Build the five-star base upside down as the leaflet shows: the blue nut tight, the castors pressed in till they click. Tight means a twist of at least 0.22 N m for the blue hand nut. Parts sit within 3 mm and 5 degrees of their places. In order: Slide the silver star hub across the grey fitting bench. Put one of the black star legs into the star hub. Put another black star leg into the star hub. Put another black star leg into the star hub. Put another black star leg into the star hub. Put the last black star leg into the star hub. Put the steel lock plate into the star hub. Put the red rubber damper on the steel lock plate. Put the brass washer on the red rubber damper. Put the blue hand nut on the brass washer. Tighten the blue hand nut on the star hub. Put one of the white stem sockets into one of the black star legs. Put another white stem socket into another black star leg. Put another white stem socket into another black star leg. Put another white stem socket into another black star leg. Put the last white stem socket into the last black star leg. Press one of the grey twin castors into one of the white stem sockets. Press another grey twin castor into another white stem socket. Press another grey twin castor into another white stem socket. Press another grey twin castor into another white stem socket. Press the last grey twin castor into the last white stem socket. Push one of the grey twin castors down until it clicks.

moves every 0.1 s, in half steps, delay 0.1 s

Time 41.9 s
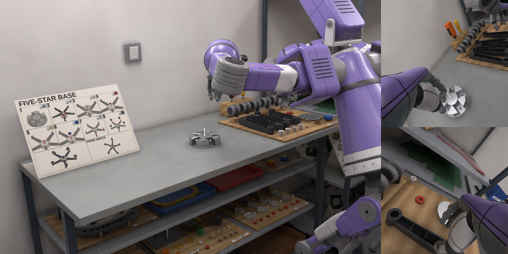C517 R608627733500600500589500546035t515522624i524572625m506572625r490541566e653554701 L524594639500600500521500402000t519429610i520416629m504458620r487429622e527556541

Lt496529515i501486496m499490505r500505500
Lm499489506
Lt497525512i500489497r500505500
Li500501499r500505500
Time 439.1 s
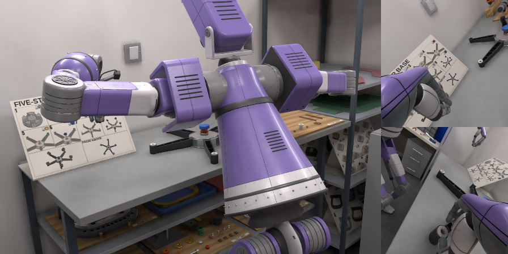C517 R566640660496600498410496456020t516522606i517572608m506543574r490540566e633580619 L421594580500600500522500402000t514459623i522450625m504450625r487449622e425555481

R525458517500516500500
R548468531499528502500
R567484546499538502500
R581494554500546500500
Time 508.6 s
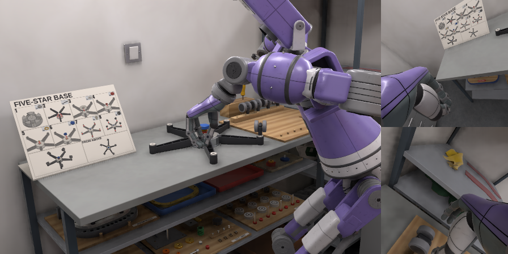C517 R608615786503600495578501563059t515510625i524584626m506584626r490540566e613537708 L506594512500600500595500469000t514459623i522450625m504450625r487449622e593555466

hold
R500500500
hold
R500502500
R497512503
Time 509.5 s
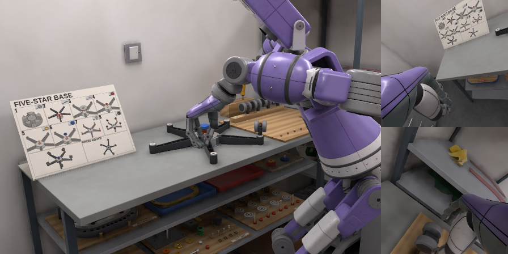C517 R607622787504600495578500563059t515510625i524584626m506584626r490540566e611540710 L506594512500600500595500469000t514459623i522450625m504450625r487449622e593555466

R498534499
R500526500
R500518500
R500510500
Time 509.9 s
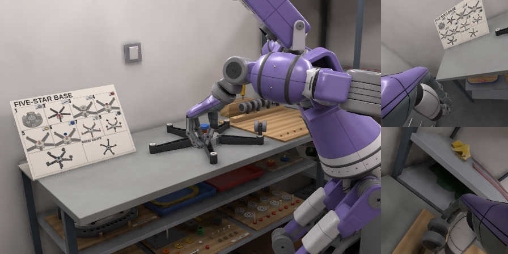C517 R607629787504600495579500562059t515510625i524584626m506584626r490540566e609544712 L506594512500600500595500469000t514459623i522450625m504450625r487449622e593555466

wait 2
R500500500
Rt500502500i500499500m500497500
Rt500505500i500496500m500495500
Rm500495500
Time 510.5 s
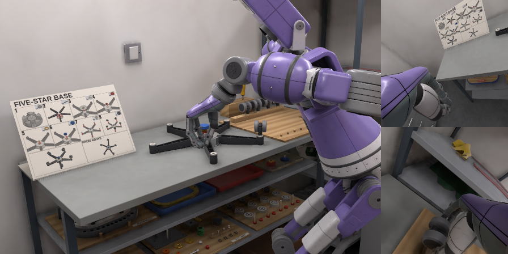C517 R607630787504600495578500562057t515510625i524583626m506582626r490540566e609545712 L506594512500600500595500469000t514459623i522450625m504450625r487449622e593555466

Rt500504500i500496500m500494500
Rt500504500i500494500m500494500
Rt499499500m500494500
Ri500494500m500500499
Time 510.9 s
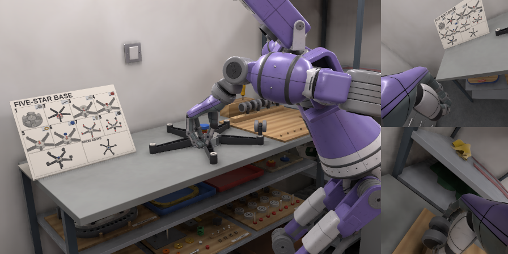C517 R607630787504600495578500562048t516514625i524577626m506576626r490540566e609545712 L506594512500600500595500469000t514459623i522450625m504450625r487449622e593555466

Rt500508499i499496499m500496499
Rt502526496i499490498m500490497r500500498
Rt504540489i498483495m499482494r500500497
R500498500t504542487i498480495m499480493
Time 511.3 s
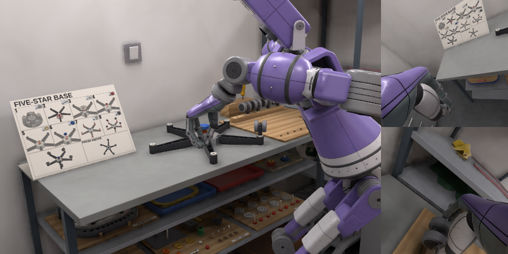C517 R607630787504600495578500562045t515515625i524575626m507575625r490540565e609545712 L506594512500600500595500469000t514459623i522450625m504450625r487449622e593555466

R500484500t504542486i498478494m499478492r500500497
R500466500r500500497
R502446501
R501432498r500501497
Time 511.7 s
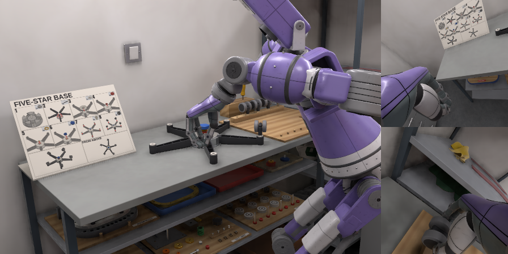C517 R607626787504600495578500562043t515516625i524574625m507575625r490540561e610543711 L506594512500600500595500469000t514459623i522450625m504450625r487449622e593555466

R493414491500496500500
R482412477499492502500
R462432451499482502500r500501497
R443462426500474500500
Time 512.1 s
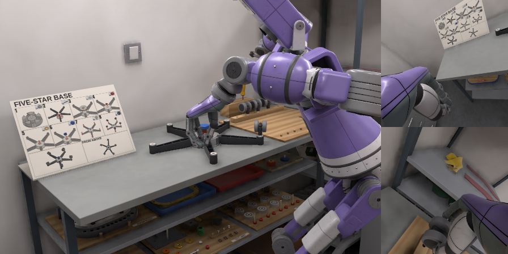C517 R604609784504600496576500565043t515516625i524574625m507575625r490541558e613534707 L506594512500600500595500469000t514459623i522450625m504450625r487449622e593555466

R430484409500470500500
R425494405499468502500
R428500409499468502500
R430502409499470502500
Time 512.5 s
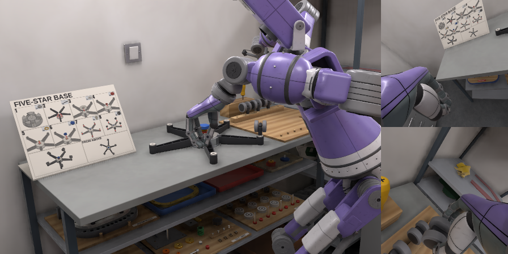C517 R590605766505600497560499580043t515516625i524574625m507575625r490542556e617522698 L506594512500600500595500470000t514459623i522450625m504450625r487449622e593555466

R427502406499468502500
R427500410499468502500e520500489
R422500412499468502500e530524506
R418500417498468504500e521534518
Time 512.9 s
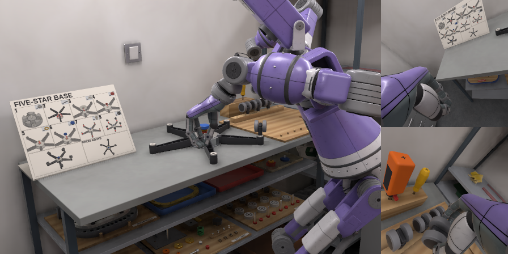C517 R575605746505600499540499592043t515516625i524574625m507575625r490542556e619517693 L506595512500600500595500469000t514459623i522450625m504450625r487449622e593555466

R413500424499466502500e495524522
R409500429499466502500
R403500433499466502500
R400500440499466502500
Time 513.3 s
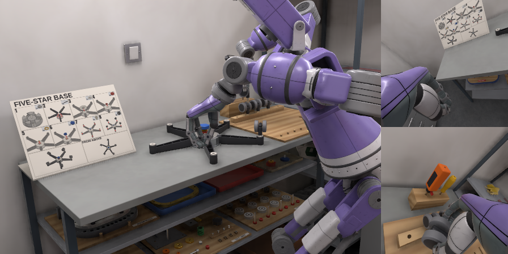C517 R557605730504600500516499599043t515516625i524574625m507575625r490542556e619522697 L506594512500600500595500470000t514459623i522450625m504450625r487449622e593555466

R398502448499466502500
R393500455499466502500
R390500462498466504500
R390500468498466504500
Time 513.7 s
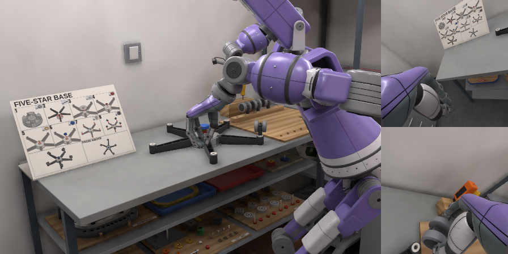C517 R535605720503600501492499600043t515516625i524574625m507575625r490542556e607529706 L506594512500600500595500470000t514459623i522450625m504450625r487449622e593555466

R385500475499466502500e424558535
R382498480499466502500e420548525
R383500485499466502500e417528510
R385500490498468504500
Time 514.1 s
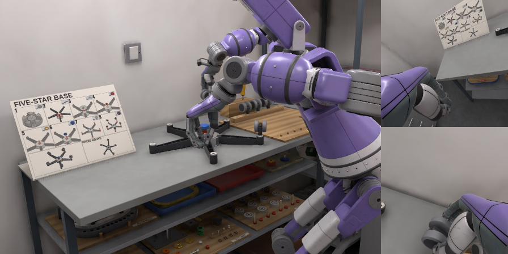C517 R511605714502600501468500595043t515516625i524574625m507575625r490542556e591540712 L506594512500600500595500470000t514459623i522450625m504450625r487449622e593555466

R384500492500468504500
R380496490500466504500
R378496490498466504500
R385502490498468504500
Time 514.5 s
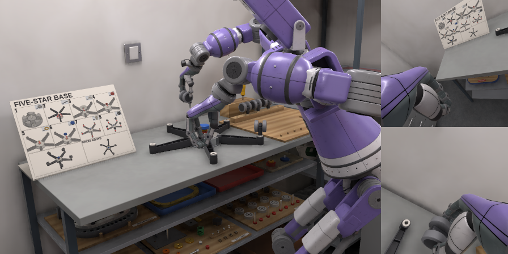C517 R487605712501600501447500585043t515516625i524574625m507575625r490542556e573536709 L506594512500600500595500470000t514459623i522450625m504450625r487449622e593555466

R397520491500472504500
R419538492500478504500
R450552496501486503500
R478556500
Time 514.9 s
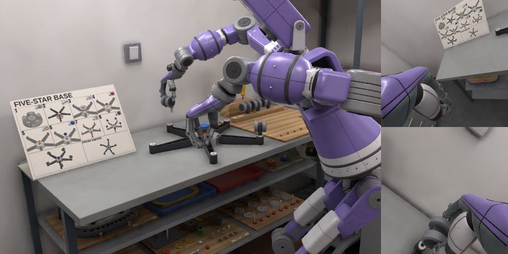C517 R468611710500600500433500574043t516516625i524574625m507575625r490542556e557536702 L506594512500600500595500470000t514459623i522450625m504450625r487449622e593555466

R496548500
R500536500
R500518500499498502500
R500506500
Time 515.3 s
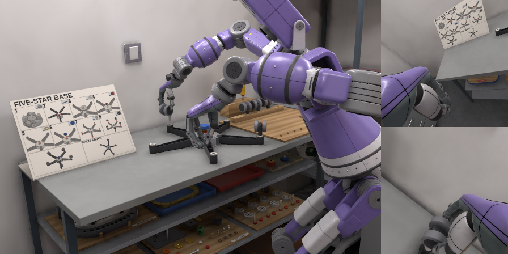C517 R466620711500600500432499573043t515516625i524574625m507575625r490542556e552539701 L506594512500600500595500469000t514459623i522450625m504450625r487449622e593555466

hold
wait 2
R499502497
R499504497
R497504497
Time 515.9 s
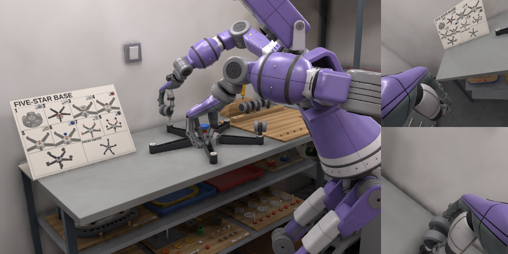C517 R466620710499600500432499573043t515516625i524574625m507575625r490542556e552540701 L506594512500600500595500469000t514459623i522450625m504450625r487449622e593555466

R497504497
R497506497t504542485m499479493r500501500
R498510499
R500512500
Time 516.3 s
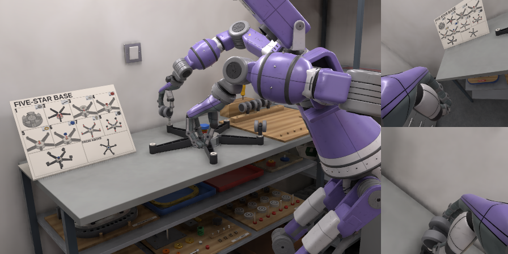C517 R466621710499600500432499573043t516516625i524574625m507575625r490542556e551540701 L506594512500600500595500469000t514459623i522450625m504450625r487449622e593555466

R502512501
R502512501501500498500
R500512500
R498510499
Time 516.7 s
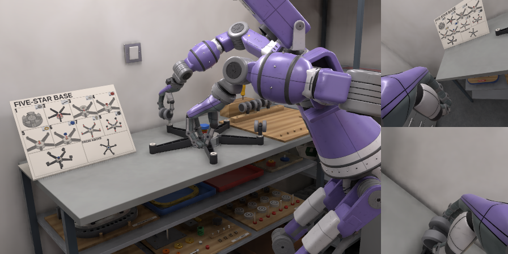C517 R466624710500600500432500573043t516516624i524574625m507575625r490543556e550541701 L506594512500600500595500469000t514459623i522450625m504450625r487449622e593555466

R500510500
R500510500
R500512500
R500508500
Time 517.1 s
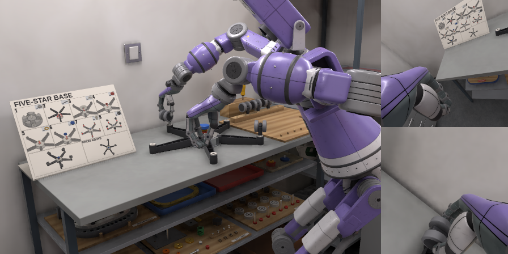C517 R466626710500600500432500573043t516516624i524574625m507575625r490543556e549542700 L506594512500600500595500469000t514459623i522450625m504450625r487449622e593555466

R500504500
hold
hold
hold
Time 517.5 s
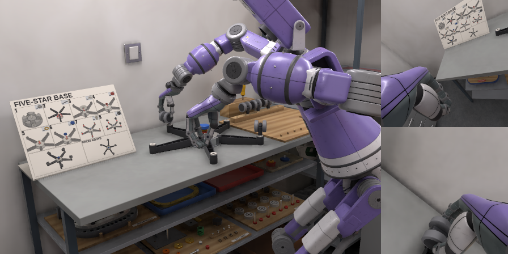C517 R466628710500600500432500573043t516516624i524574625m507575625r490543556e549543700 L506594512500600500595500469000t514459623i522450625m504450625r487449622e593555466

R500504500
R500510500
R500510500
R500508500
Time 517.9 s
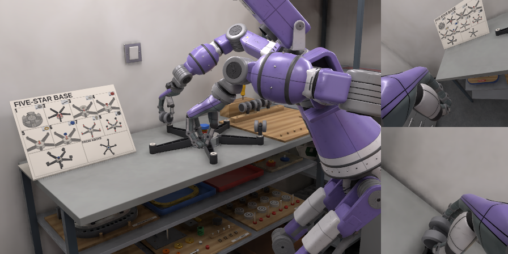C517 R466628710500600500432500573043t516516624i524574625m507575625r490543556e548543700 L506594512500600500595500469000t514459623i522450625m504450625r487449622e593555466

R500508500
hold
R501502498
R501496498
R501492498
